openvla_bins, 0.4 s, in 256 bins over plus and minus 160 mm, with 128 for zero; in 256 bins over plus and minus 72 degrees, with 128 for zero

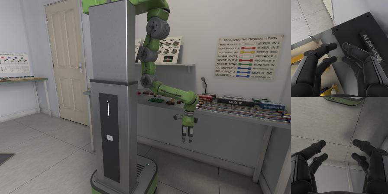R 259 253 851, -2 97 25, 23 -23 95, 60, tips 18 -38 147, 18 38 147, -18 38 147, -18 -38 147. L -449 -209 1668, -38 65 66, 80 -13 58, 10, tips 18 13 147, 18 -13 146, -18 -14 147, -18 14 147. Base. Camera 1107, 2 -97 -24

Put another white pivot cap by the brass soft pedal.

128 128 128 128 128 128 121 128 128 128 128 128 128 128 128 128 128 128 128 69 134 113 126 112 121 21 128 128 128 128 128 128 128 128 128 128 128 128 128 128 128
